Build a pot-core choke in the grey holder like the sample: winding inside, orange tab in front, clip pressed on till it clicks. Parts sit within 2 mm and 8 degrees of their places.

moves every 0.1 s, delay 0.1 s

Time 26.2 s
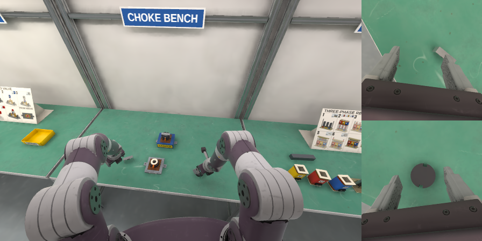C544 R530707363480591537588500548077e542589318 L402693367469591528566500575078e433586310

hold
R500512501500501500500
R499525502500502500500
R499528501
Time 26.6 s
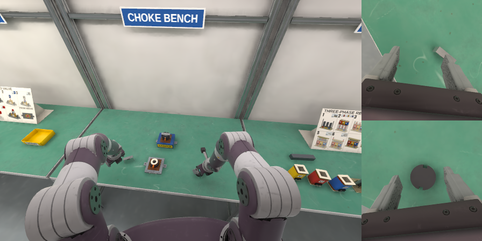C544 R530711364480591537588500547077e542590319 L402693368469591528566500575078e433586311

R500522500
R501511500
R501503499
hold
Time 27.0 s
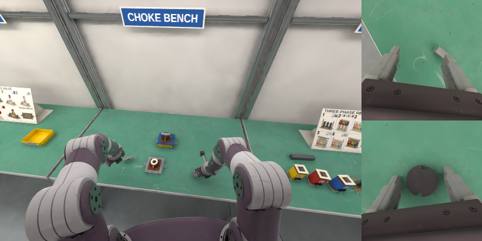C544 R530718364481591537589500546077e542599320 L402693367469591528566500575078e433586310

hold
R500499499500500500471
hold
hold
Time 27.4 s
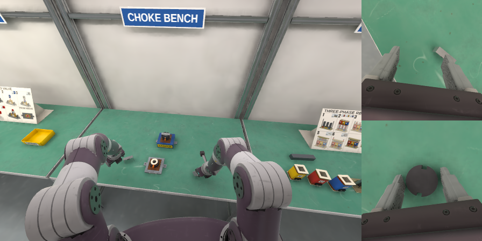C544 R530718364481591537589500546055e542599320 L402693367469591528566500575078e433586310

hold
hold
R500499499500500500492
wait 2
R501494499
R500486499
R496475500500501500500
R490467500500502500500
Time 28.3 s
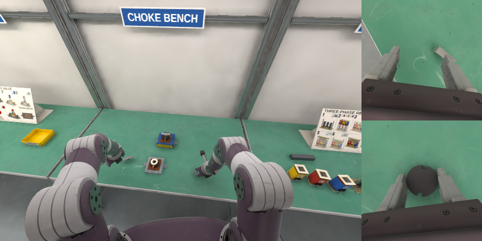C544 R530716364481591537589500546056e542597320 L402693367469591528566500575078e433586310

R475466504500503500500
R459471507500504500500
R448483509500505501500
R444492509500505501500
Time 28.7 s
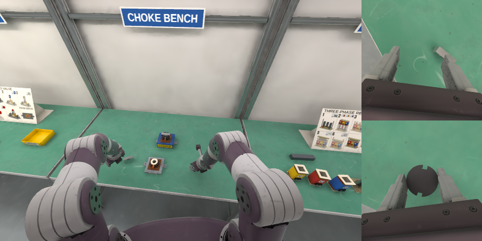C544 R520703366483591538591499542056e535587316 L402693368469591528566500575078e433586310

R444497509500505501500
R443498509500506501500e468515493
R444498509500506501500
R443498509501506500500
